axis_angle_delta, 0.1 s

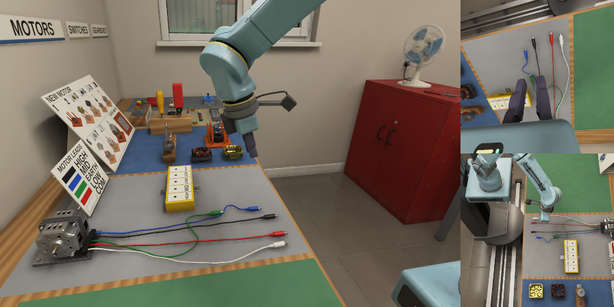R 405 -325 1007, -28 -1 -96, -2 100 -1, 18. Camera 537 134 1231, -16 -88 -44, -98 18 1

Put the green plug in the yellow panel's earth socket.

position: 3.4 -1.1 -3.1; rotation: -0.11 0.99 0.12 4.3
